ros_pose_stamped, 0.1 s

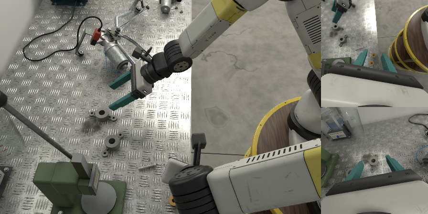R 750 -163 96, 79 13 -60, 16 -99 -1, 80. L 508 131 194, 1 -55 -83, -95 25 -18, 50. Camera 544 435 848, 5 -60 -80, -100 -7 -2
right_pose: {position: {x: 0.7498, y: -0.1632, z: 0.0963}, orientation: {x: -0.891, y: -0.068, z: -0.447, w: 0.039}}
right_gripper: {position: 0.0800}
left_pose: {position: {x: 0.5083, y: 0.1308, z: 0.1944}, orientation: {x: 0.564, y: -0.774, z: 0.237, w: 0.164}}
left_gripper: {position: 0.0496}

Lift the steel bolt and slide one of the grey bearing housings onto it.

right_pose: {position: {x: 0.7761, y: -0.1478, z: 0.0754}, orientation: {x: -0.895, y: -0.050, z: -0.443, w: 0.025}}
left_pose: {position: {x: 0.5201, y: 0.1160, z: 0.1771}, orientation: {x: 0.511, y: -0.822, z: 0.206, w: 0.148}}
